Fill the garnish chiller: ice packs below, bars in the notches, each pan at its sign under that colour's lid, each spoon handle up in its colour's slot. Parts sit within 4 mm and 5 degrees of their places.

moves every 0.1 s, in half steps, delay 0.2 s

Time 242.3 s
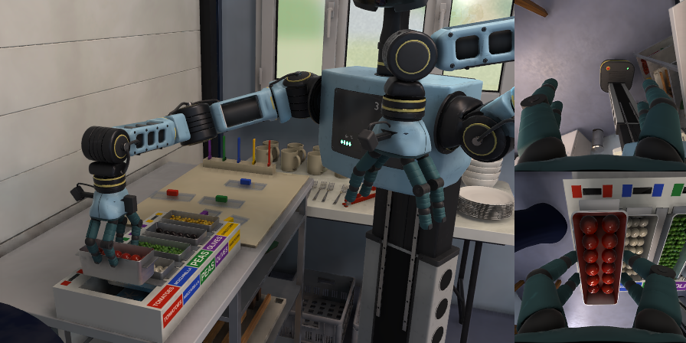C517 R430618477500600500533500594054t518465631i519535631m481535631r481465631e463568548 L552571429500600500434500575112t519566631i519434631m481434631r481566631e628506426

R502504499
hold
hold
hold
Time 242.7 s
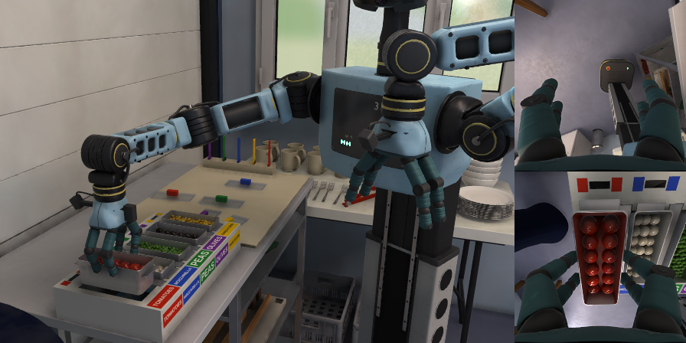C517 R430621475500600500533500594054t518465631i519535631m481535631r481465631e464569544 L552571429500600500434500575112t519566631i519434631m481434631r481566631e628506426

hold
hold
hold
R501496504
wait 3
R502498503
R503498505500498500500
R503500505
R502504503
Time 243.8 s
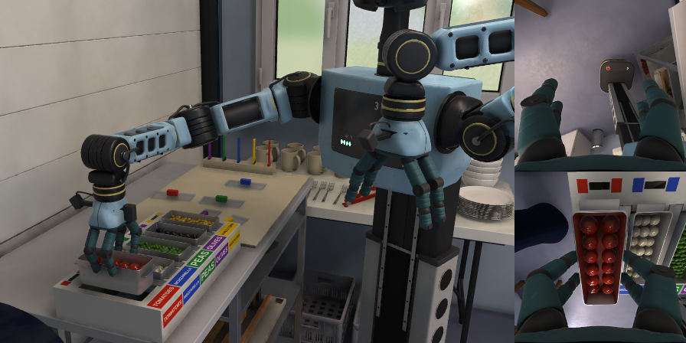C517 R430621475500600500533500594054t518465631i519535631m481535631r481465631e464569545 L552571429500600500434500575112t519566631i519434631m481434631r481566631e628506426

R502514503
R501526502
R501540502
R502548503
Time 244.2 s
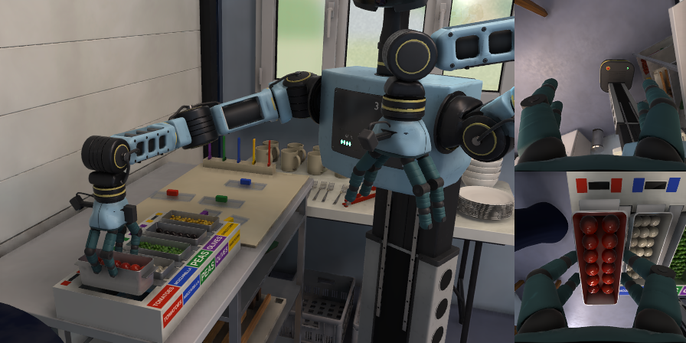C517 R430622476500600500532500595054t518465631i519535631m481535631r481465631e464569545 L552571429500600500434500575112t519566631i519434631m481434631r481566631e628506426

R502548503
R502542503
R504528502
R503516501
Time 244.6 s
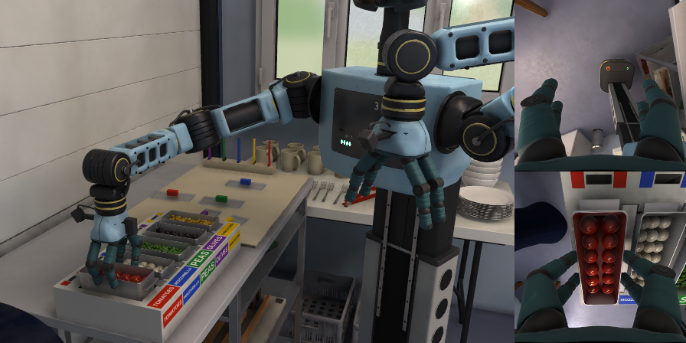C517 R430629476500600500532500595054t518465631i519535631m481535631r481465631e465572545 L552571429500600500434500575112t519566631i519434631m481434631r481566631e628506426

hold
hold
hold
hold
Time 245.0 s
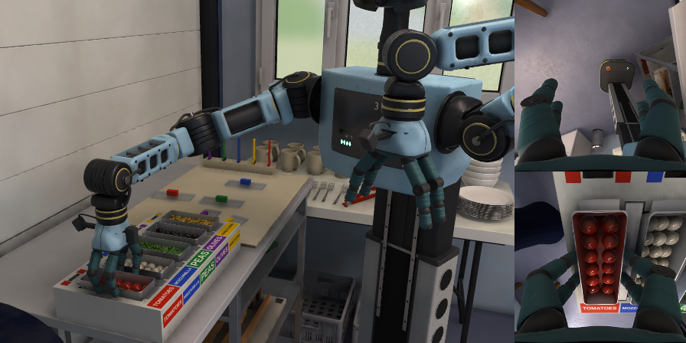C517 R430633476500600500532500595054t518465631i519535631m481535631r481465631e465573544 L552570429500600500434500575112t519566631i519434631m481434631r481566631e628506426

Rt500505500i500492499m500492499r500508499
R501498502t500499500i500499500m500500501r500499500
Rt500498500i500502500m500502500r500498500
R502494503t500496500i500504500m500504500r500496500
R502474503
R502452511
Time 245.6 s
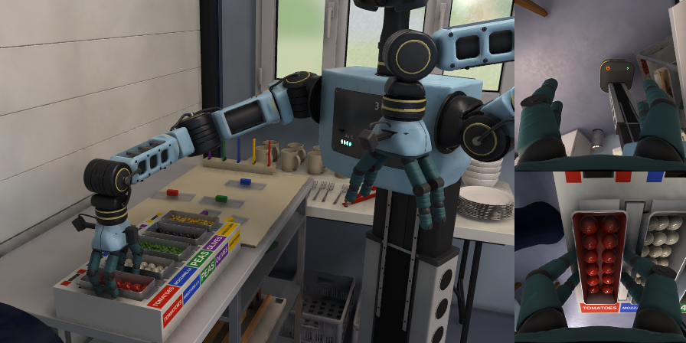C517 R430633476500600500532500595057t518463631i519537631m481537631r481463631e466573544 L552571429500600500434500575112t519566631i519434631m481434631r481566631e628506426

R502438544
R504440586
R505458621500498500500
R505474643t500506500i500494500m500494500r500506500
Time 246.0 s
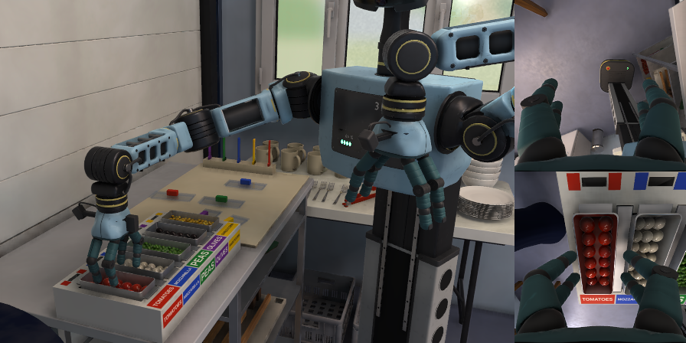C517 R430626479499600499532501595062t518460631i519539631m481539631r481461631e464571547 L552571429500600500434500575112t519566631i519434631m481434631r481566631e628506426

R507488653502496499500t500512500i500488500m500488500r500512500
R506496656t500512500i500488500m500488500r500512500
R507500658503496498500t500512500i500488500m500488500r500512500
R506502656t500505500i500495500m500495500r500505500
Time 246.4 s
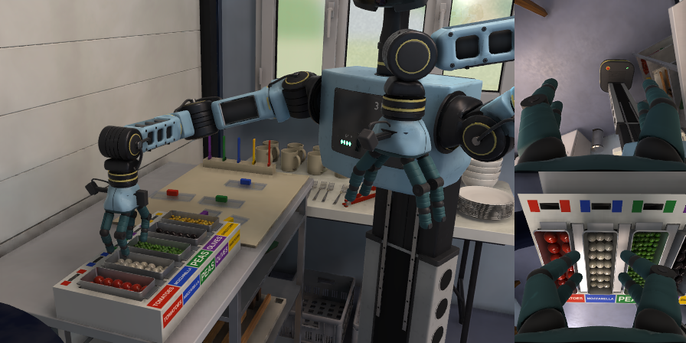C517 R431622500499600499531501595049t518468631i519533631m481533631r481467631e463570568 L552570430500600500434500575112t519566631i519434631m481434631r481566631e628506426

R509502657501496497500t500509497i500485496m500485496r500514496
R506502656501496497500t500504500i500495500m500495500r500505500
R507502658t500503500i500494499m500494499r500505499
R506502656502496499500t500514496i500480492m500480492r500521492
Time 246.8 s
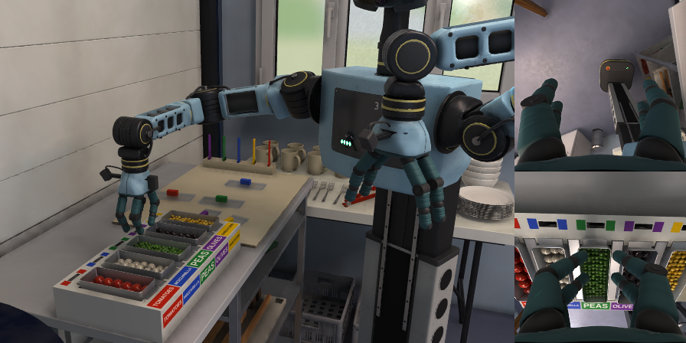C517 R431622524499600499529501596027t518478630i519521630m481521630r481478630e467565590 L552571429500600500434500575112t519566631i519434631m481434631r481566631e628506426

R508502655t500499500i500500501m500500501r500500501
R508502655502496499500t500508498i500487496m500487496r500513496
R508502655t500493503i500511504m500511504r500490504
R507502653502496499500
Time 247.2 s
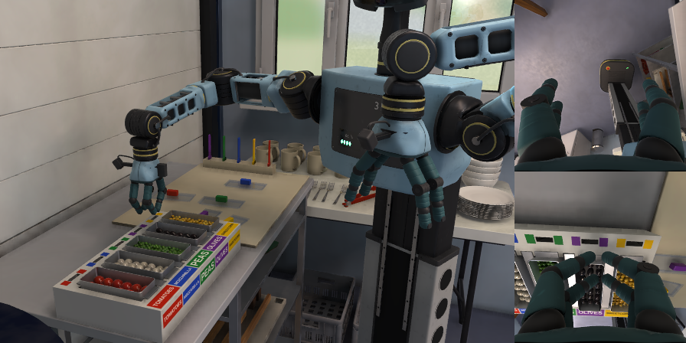C517 R432623549500600499527501596010t518485629i519511628m481511628r481489628e477554607 L552570430500600500434500575112t519566631i519434631m481434631r481566631e628506426

R507502653i500510503m500510503r500490503
R507502653500496500500
R507504653e559456528
R507504653501496502500e554468524
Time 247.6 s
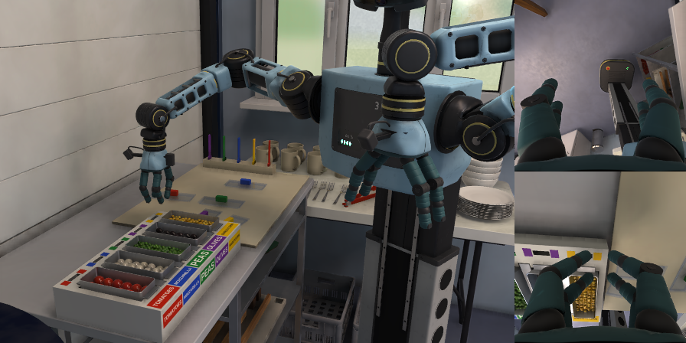C517 R433624573500600500525500597022t518480631i519519631m481519631r481481631e488542616 L552570430500600500434500575112t519566631i519434631m481434631r481566631e628506426

R507508653
R507510653
R507514653502498499500
R507518650502496499500
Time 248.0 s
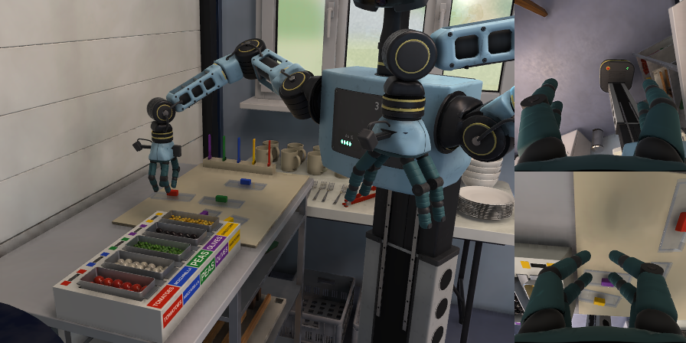C517 R433625597500600499523501597024t518480631i519520631m481520631r481480631e497536620 L552570430500600500434500575112t519566631i519434631m481434631r481566631e628506426

R508526648
R508532640501496502500
R507540624
R507546603
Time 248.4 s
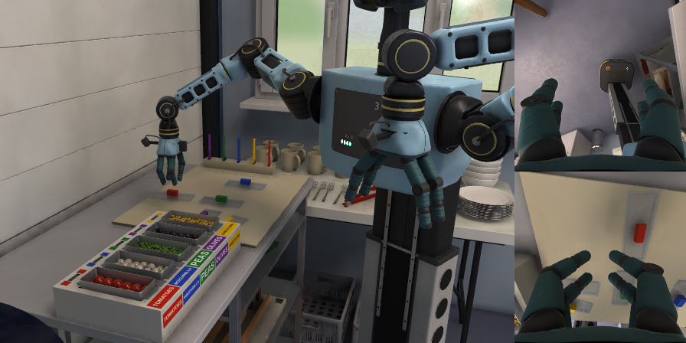C517 R434629621501600499522501598024t518480631i519520631m481520631r481480631e501536622 L552570430500600500434500575112t519566631i519434631m481434631r481566631e628506426

R505546570503498501500
R504542543
R501530521
hold
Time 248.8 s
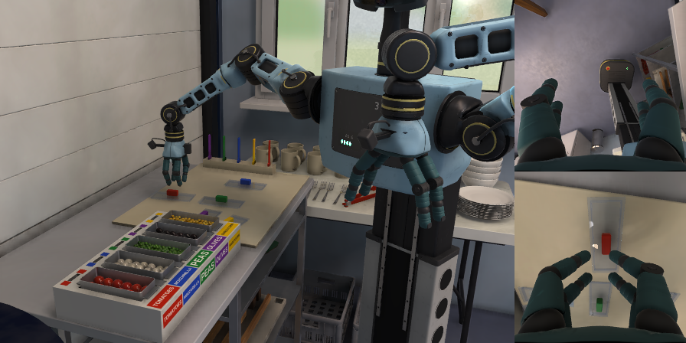C517 R435636637501600499521501598024t518480631i519520631m481520631r481480631e499540622 L552570430500600500434500575112t519566631i519434631m481434631r481566631e628506426

hold
R503500501
hold
hold
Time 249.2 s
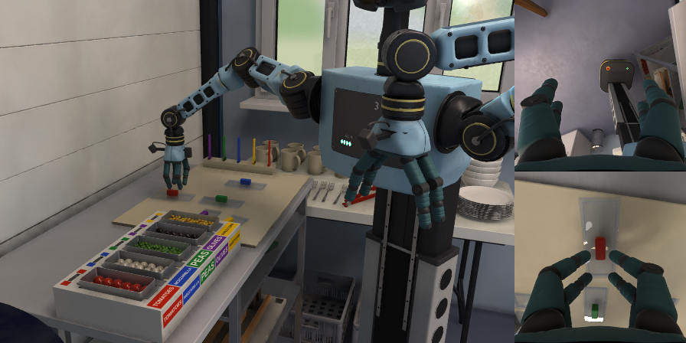C517 R435639638501600500520500598024t518480631i519520631m481520631r481480631e497542621 L552570430500600500434500575112t519566631i519434631m481434631r481566631e628506426

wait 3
R503498498
hold
R503498498
hold
hold
R503500498
R504504499
R504514499
R503526501
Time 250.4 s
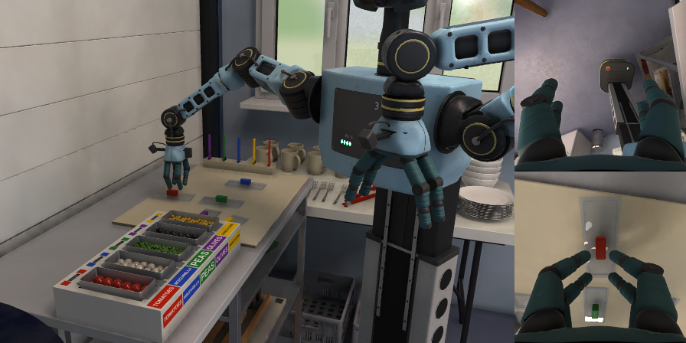C517 R435639638501600500520500598024t518480631i519520631m481520631r481480631e497542621 L552570430500600500434500575112t519566631i519434631m481434631r481566631e628506426

R503534501
R503534501
R502526499
R503516501
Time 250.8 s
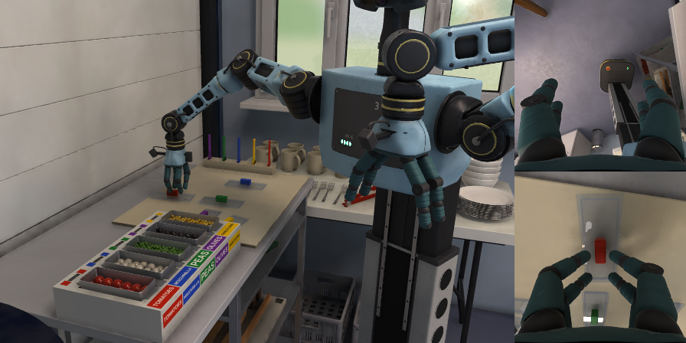C517 R435643638501600500520500598024t518480631i519520631m481520631r481480631e495544620 L552570430500600500434500575112t519566631i519434631m481434631r481566631e628506426

hold
hold
hold
Rt500505500i500495500m500495500r500505500
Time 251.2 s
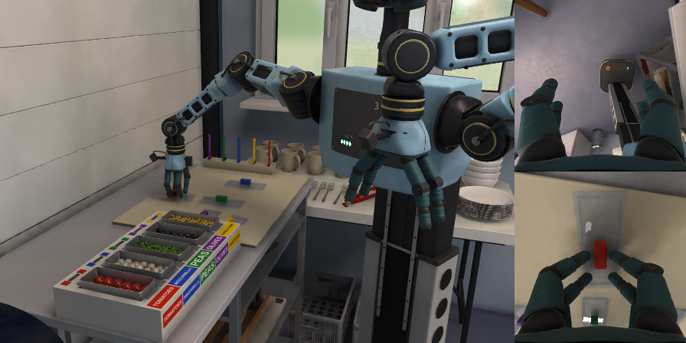C517 R435646638501600500520500598024t518480631i519520631m481520631r481480631e494545620 L552570430500600500434500575112t519566631i519434631m481434631r481566631e628506426

hold
Rt500505500m500495500
Rt500504500i500496500m500496500r500505500
Rt500508497i500488496m500488496r500511496
Rt500517492i500475488m500476488r500524488
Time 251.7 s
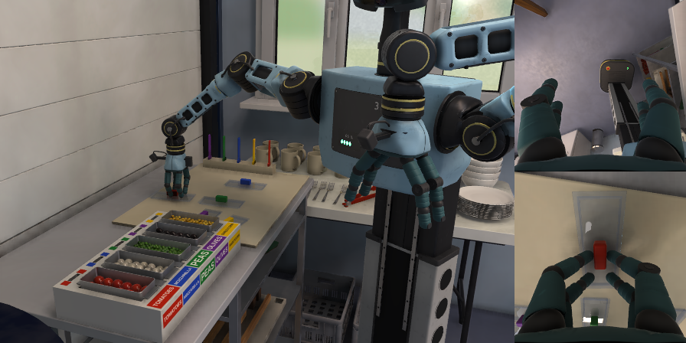C517 R435646638501600500520500598015t518484631i519516631m481516631r481484631e494546620 L552570430500600500434500575112t519566631i519434631m481434631r481566631e628506426

R502496499t500521489i500469482m500471483r500528483
R502490499t500517492i500473486m500482490r500518490
R503484501t500515493i500475487m500485492r500515492
R504480499t500514494i500476488m500486493r500513493
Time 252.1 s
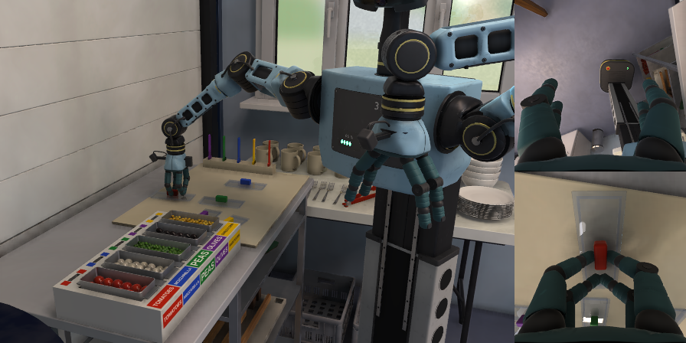C517 R435646638501600500520500598010t518487630i519514631m481505627r481494627e494545620 L552570430500600500434500575112t519566631i519434631m481434631r481566631e628506426

R504478499t500513495i500477489m500487494r500513494
Ri500478489m500488494r500512494
R503488501i500479490r500511495
Rt500512495i500480491m500490495r500510495
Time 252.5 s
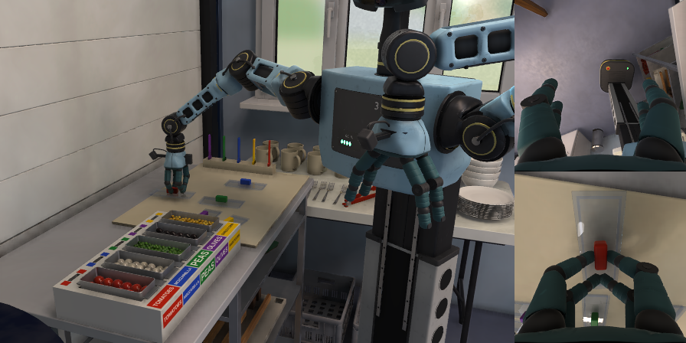C517 R435644638501600500520500598010t518487630i519514631m481505628r481494627e495544620 L552570430500600500434500575112t519566631i519434631m481434631r481566631e628506426

Rt500511496i500481492m500491496r500509496
Rt500510496i500482492m500492496r500508496
Ri500483492
R503494498t500509497i500484493m500493497r500507497
R503476491m500494497r500506497e514494507
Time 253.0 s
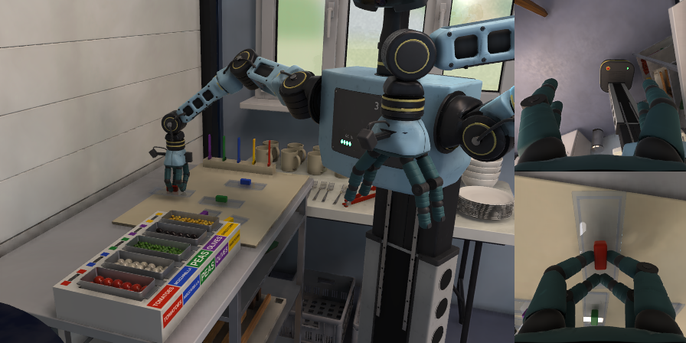C517 R435643638501600500520500598011t518487630i519514631m481505628r481494628e495544620 L552570430500600500434500575112t519566631i519434631m481434631r481566631e628506426

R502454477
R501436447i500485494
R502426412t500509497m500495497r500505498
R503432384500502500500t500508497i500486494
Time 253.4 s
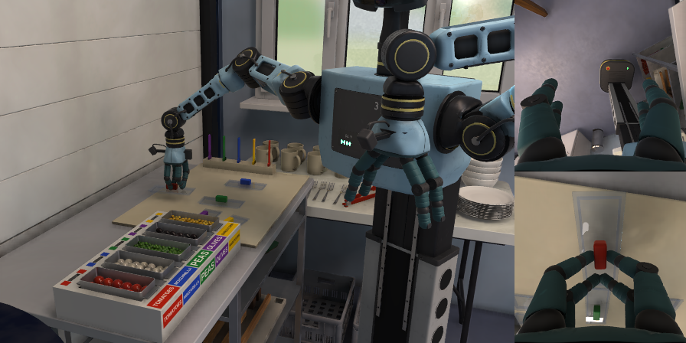C517 R435639636501600500520500598011t518486631i519514631m481506628r481494628e497542621 L552570430500600500434500575112t519566631i519434631m481434631r481566631e628506426

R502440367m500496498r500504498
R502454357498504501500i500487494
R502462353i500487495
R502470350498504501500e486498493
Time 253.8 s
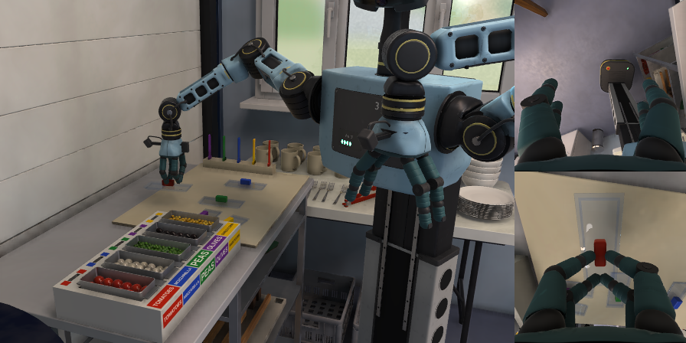C517 R435629619500600500521499598011t518486631i519514631m481506628r481493628e501536622 L552570430500600500434500575112t519566631i519434631m481434631r481566631e628506426

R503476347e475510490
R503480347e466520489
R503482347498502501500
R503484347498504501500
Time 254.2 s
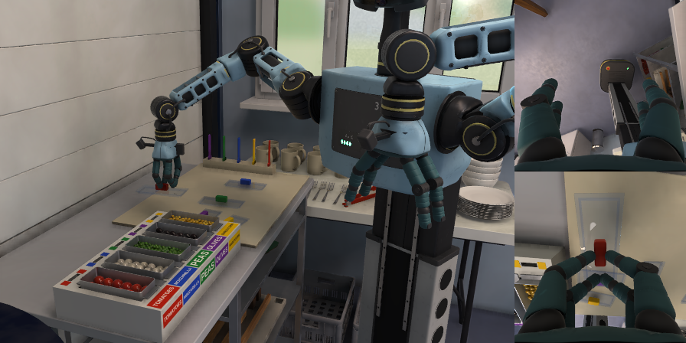C517 R435624595500600500523500597011t518486631i519514631m481506628r481493628e499534621 L552570430500600500434500575112t519566631i519434631m481434631r481566631e628506426

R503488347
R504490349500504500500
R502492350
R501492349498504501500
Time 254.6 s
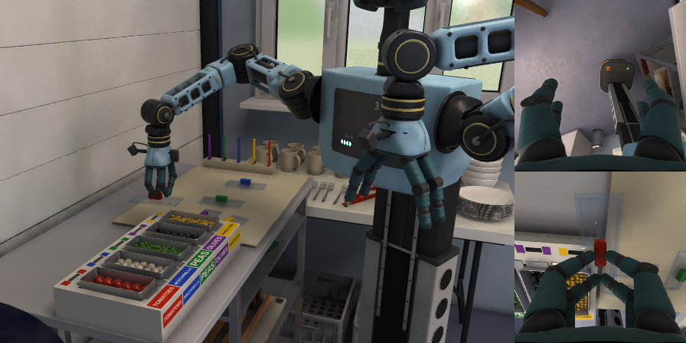C517 R435622571500600500524500597011t518486631i519514631m481506628r481493628e492539617 L552570430500600500434500575112t519566631i519434631m481434631r481566631e628506426

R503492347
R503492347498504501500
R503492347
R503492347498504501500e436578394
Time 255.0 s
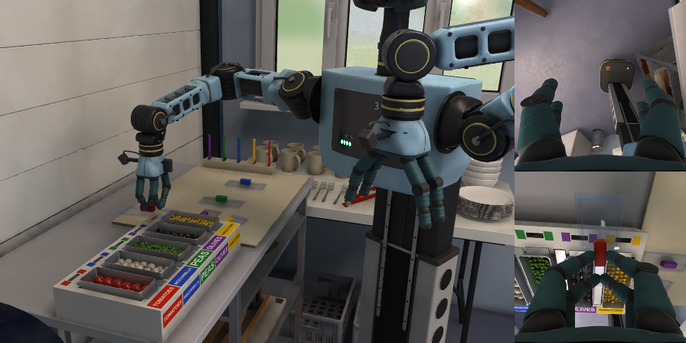C517 R435621547500600500526500597011t518486631i519514631m481506628r481493628e480551610 L552570430500600500434500575112t519566631i519434631m481434631r481566631e628506426

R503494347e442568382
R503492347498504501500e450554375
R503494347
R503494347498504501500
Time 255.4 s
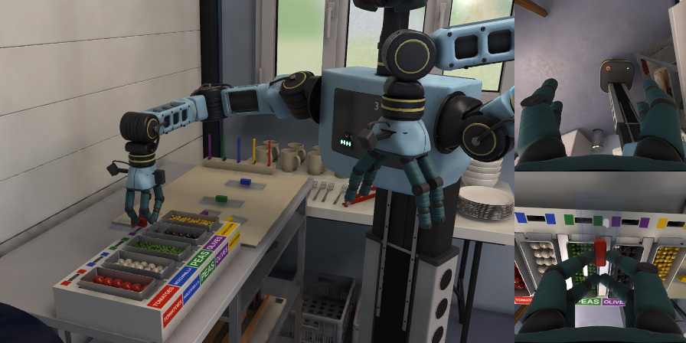C517 R434620523500600500528500596011t518486631i519514631m481506628r481493628e470564594 L552570430500600500434500575112t519566631i519434631m481434631r481566631e628506426

R504494349
R504498352
R504502356499502503500
R504510371
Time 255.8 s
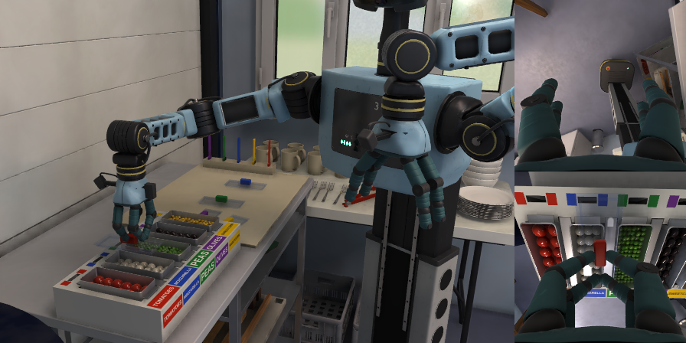C517 R434619499500600500530500595011t518486631i519514631m481506628r481493628e463570572 L552571429500600500434500575112t519566631i519434631m481434631r481566631e628506426

R503518391499502503500
R502526422498502501500
R502530451
R499524477
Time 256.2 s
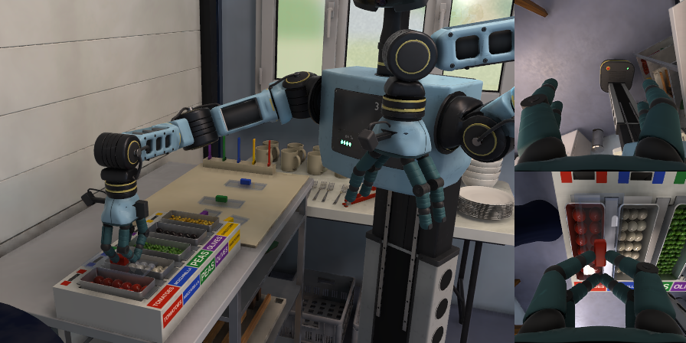C517 R435621478500600501531499595011t518486631i519514631m481506628r481493628e464572551 L552571429500600500434500575112t519566631i519434631m481434631r481566631e628506426

hold
R500506500
hold
hold
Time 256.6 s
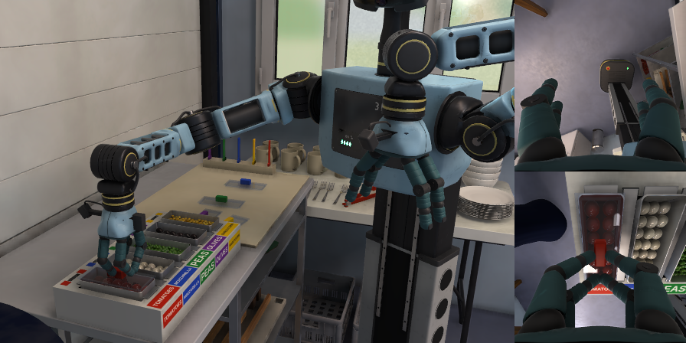C517 R435625474500600500531500595011t518486631i519514631m481506628r481493628e465572544 L552571429500600500434500575112t519566631i519434631m481434631r481566631e628506426

hold
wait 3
R501498504
Ri500486494
hold
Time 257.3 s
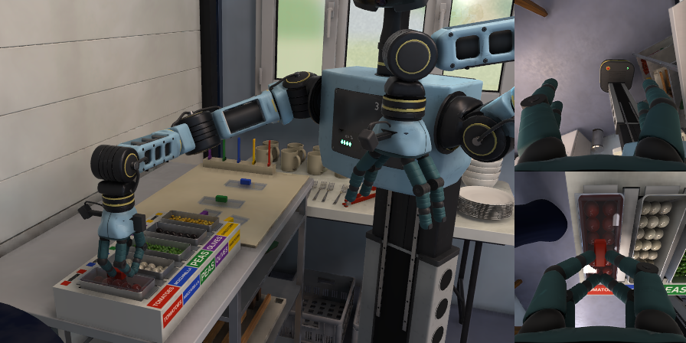C517 R435625474500600500531500595011t518486631i519514631m481506628r481493628e465572544 L552571429500600500434500575112t519566631i519434631m481434631r481566631e628506426

hold
R502500503
R503500505500498500500
hold
R502500503
R502502503
